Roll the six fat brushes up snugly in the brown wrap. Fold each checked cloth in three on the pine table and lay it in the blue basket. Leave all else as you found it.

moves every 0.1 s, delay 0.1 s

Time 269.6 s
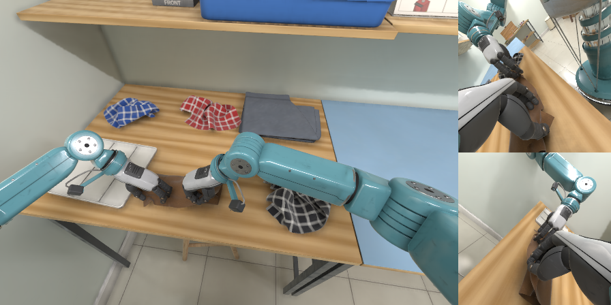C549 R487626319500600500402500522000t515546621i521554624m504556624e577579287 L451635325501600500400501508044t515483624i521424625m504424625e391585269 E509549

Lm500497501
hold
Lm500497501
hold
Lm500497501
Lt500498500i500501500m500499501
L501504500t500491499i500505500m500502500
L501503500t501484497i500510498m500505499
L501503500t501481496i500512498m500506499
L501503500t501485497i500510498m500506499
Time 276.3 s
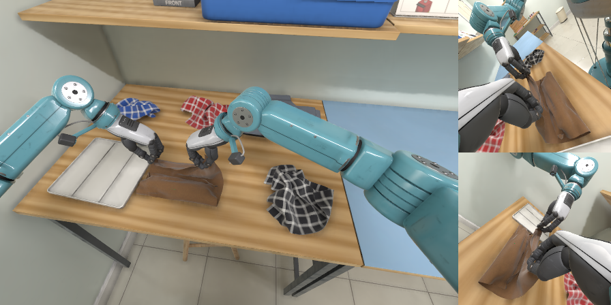C549 R491611335500600500405500533000t515546621i521554624m504556624e574569292 L451612342500600500400500498000t513453621i522449623m504446624e396579283 E509549

R510500490500503500500 L510500493500503500500 B511502511
R511500489 L512500493500503500500 B512502512
R511500488500502500500 L513500491500503500500 B513502513
R512500486500503500500 L514500490500503500500 B513503514
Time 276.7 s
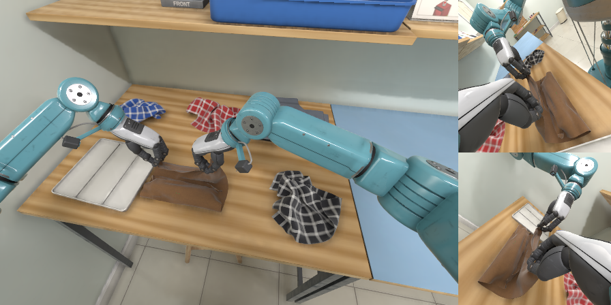C549 R495611331500600500407500536000t515546621i521554624m504556624e581571290 L456612339499600500400499503000t513453621i522449623m504446624e397580284 E509549

R513500485499504500500 L515500490500503500500 B514503515
R513500484499503500500 L514500489500503500500 B515502516
R513500485500503500500e518500494 L514500489499503500500 B515502516
R513500486500503500500 L513501489499503500500 B514503515
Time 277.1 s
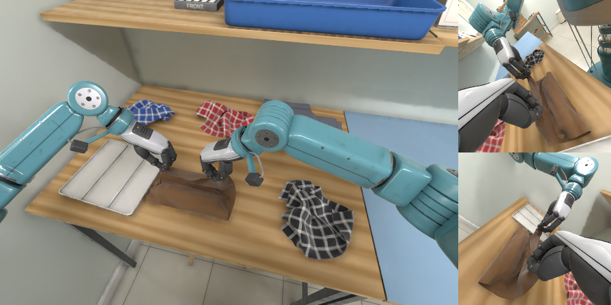C549 R500611325500600500408500540000t515546621i521554624m504556624e588572288 L461612335499600500400499507000t513453621i522449623m504446624e398582284 E509549

R511499486500503500500 L512500489500503500500 B513503514
R510500486499503500500 L511500490500503499500 B513502513
R510500488 L511500491500503499500 B511502511
R508501490500502500500 L509500493500502500500 B509501510
